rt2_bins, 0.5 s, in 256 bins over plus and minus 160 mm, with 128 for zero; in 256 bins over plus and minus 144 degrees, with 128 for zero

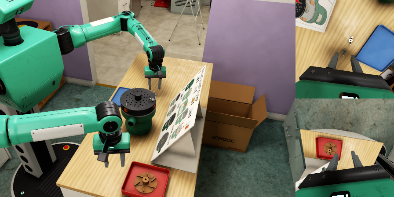R 687 -215 179, 1 0 -100, -86 -50 -1, 42. L 558 380 65, 0 0 -100, -88 -48 0, 41. Base. Camera 1014 -631 873, -34 70 -63, 90 45 1

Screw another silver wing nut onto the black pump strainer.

0 128 128 128 128 128 128 157 127 130 119 128 128 129 161 128 128 128
